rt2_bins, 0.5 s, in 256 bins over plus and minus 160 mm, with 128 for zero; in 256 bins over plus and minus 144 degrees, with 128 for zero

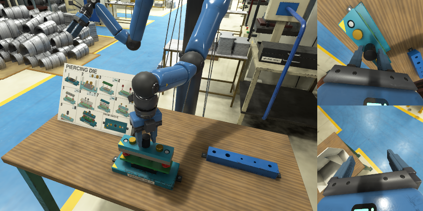R 403 -530 353, 70 -16 -69, -23 -97 0, 94. L 620 278 169, -1 -1 -100, -90 43 0, 42. Base. Camera 960 608 650, -63 -52 -57, -65 76 3

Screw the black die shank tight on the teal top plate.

0 128 128 128 128 128 128 0 126 128 128 128 128 185 142 128 128 128
